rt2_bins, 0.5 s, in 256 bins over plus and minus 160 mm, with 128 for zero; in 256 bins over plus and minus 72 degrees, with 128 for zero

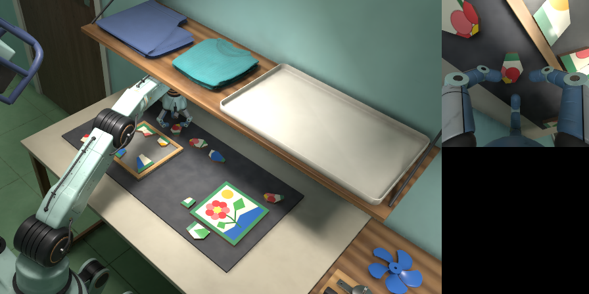R 649 156 41, 0 1 -100, -34 94 1, 49, tips 0 -33 133, 28 16 133, -28 17 133. Base. Camera -276 -790 1178, 58 44 -69, 66 -75 7

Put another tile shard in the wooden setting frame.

0 130 124 116 128 128 127 165 128 128 128 128 128 128 128 128 128 128 128 128
